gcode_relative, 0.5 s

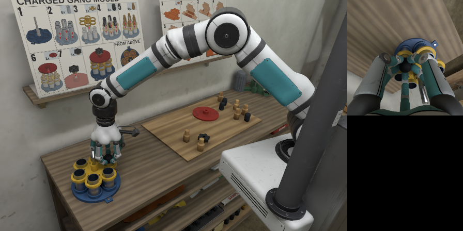R 422 497 102, 0 0 -100, -13 99 0, 28, tips 0 -20 147, 20 -6 147, 13 18 147, -14 19 147, -21 -6 147. Base. Camera -305 629 723, 76 -40 -52, -42 -90 7

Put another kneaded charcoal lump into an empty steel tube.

G91 G1 X10.0 Y-50.5 Z41.7 A-0.5 B0.3 C-0.5 S43.0
M100 (thumb) 0.0 -7.9 0.8
M100 (index) 6.8 -3.0 0.3
M100 (middle) 5.1 5.2 0.5
M100 (ring) -4.3 6.2 0.1
M100 (little) -6.5 -3.3 0.1
